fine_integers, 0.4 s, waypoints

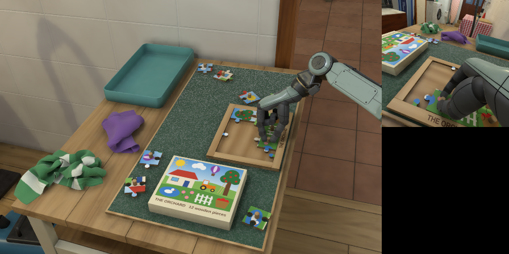R 451 137 864, -22 34 -92, 84 54 0, 0, tips 20 42 148, 22 67 150, 8 54 76, -14 51 67. Camera -191 860 1674, 64 -44 -62, -60 -80 -6
45069,13663,86395,-13246,-24273,-2753,0,1998,4167,14839,2166,6745,15048,836,5364,7623,-1351,5147,6723

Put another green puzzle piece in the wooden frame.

44989,13565,86063,-13239,-24271,-2746,0,2050,4076,14839,2073,6753,15054,835,5367,7616,-1346,5062,6779
